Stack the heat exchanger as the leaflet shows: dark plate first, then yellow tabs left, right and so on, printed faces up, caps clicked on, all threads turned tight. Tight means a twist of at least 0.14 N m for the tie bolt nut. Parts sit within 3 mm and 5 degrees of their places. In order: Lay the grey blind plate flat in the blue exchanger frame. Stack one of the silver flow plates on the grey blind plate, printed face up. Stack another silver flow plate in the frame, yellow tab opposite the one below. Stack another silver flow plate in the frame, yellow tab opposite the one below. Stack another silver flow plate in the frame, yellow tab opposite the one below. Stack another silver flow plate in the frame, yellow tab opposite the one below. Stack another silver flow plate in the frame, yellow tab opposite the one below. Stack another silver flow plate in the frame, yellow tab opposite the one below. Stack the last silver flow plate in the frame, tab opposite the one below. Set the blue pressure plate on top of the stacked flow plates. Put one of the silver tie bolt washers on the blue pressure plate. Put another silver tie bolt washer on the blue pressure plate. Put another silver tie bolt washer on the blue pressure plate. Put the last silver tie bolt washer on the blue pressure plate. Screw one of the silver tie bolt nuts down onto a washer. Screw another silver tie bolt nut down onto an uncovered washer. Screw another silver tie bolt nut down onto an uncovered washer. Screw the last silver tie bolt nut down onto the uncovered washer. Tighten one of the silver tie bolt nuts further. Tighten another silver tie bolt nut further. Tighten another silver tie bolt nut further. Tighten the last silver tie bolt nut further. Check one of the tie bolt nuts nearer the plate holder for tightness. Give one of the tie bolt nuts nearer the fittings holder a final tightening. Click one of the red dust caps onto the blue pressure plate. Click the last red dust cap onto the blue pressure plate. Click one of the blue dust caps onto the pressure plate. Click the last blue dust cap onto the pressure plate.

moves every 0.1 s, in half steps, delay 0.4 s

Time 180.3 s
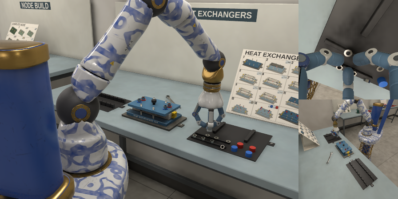C520 R552615472500600500581500441017t500484633i515508633m486508633e499503437

R496512500
R493526502
R495528502
R497520501
R498510499
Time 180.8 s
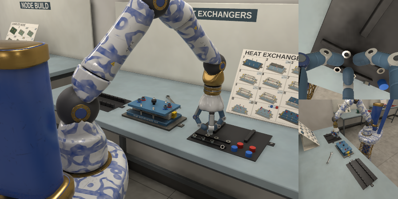C520 R552617472500600500581500441017t500484633i515508633m486508633e500503437

Rt500499500
hold
hold
Rt500504501i495498500m504497500
hold
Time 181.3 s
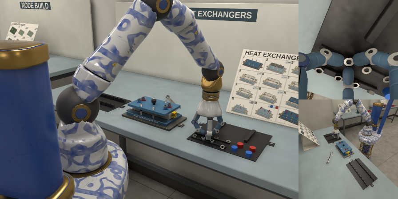C520 R551622472500600500581500441016t500485632i515508633m486508633e502505438

Ri495497500m504498500
Ri500500499m505498500
Rt500500499i497498497m503499498
Rt500502498i494497495m505497496
R500494500m503498496
R497480501i494497497
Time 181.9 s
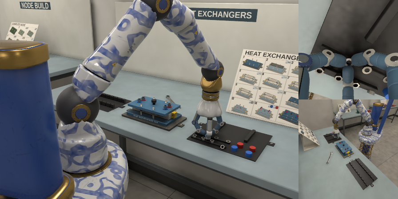C520 R551622472500600500581500441010t500488632i512507634m489506633e502505438

R488456508500496500500i495498498m503499498
R476430516500490500500t500502499i497499499m503499499
R456416530499484502500e450462485
R432414546499478502500i497498498m504499498e442462488
R411436562500474500500e440468500
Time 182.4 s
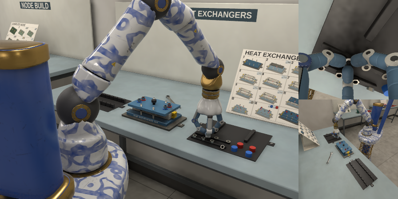C520 R551619472500600500581500441009t500487632i512506632m489505632e501504438

R393470574500474500500t500503498i496498497m504498497e450478512
R385494579499474502500e462488519
R385500579499474502500
R383500578499474502500
R382500580499474502500
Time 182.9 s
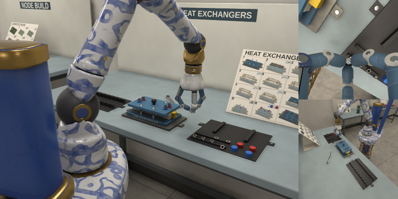C520 R534600484501600500590500457009t500487632i512506633m489505633e487495436

R394502572501476503500t500502499i497498499m503499499
R414506559502480501500
R436512543502484501500t500502498i497498498m503499498
R453522531501488503500
R474522518501492503500
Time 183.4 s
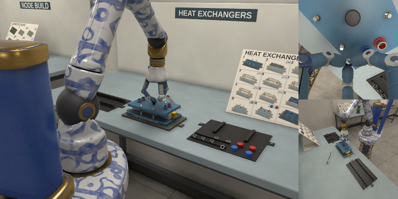C520 R503600506500600499598499480009t500488632i512506633m489505632e477493443

R491512507
R497502501t500502499i498499499
hold
hold
R500502500
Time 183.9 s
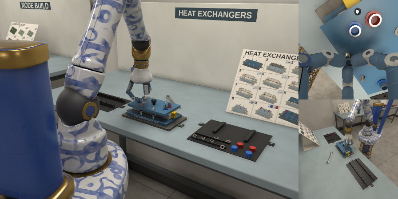C520 R490604515500600500600500491009t500487632i512506633m489505632e476496450

R499506497
R497508497
R499508497e508504501
R500510500
R500510500
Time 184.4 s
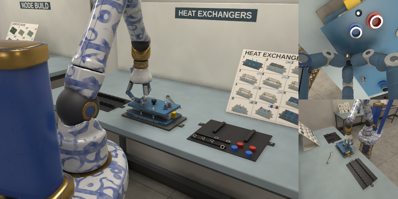C520 R490605515500600500600500491009t500487632i512506633m489505632e476496450

R500510500
R500508500
R500506500
hold
hold
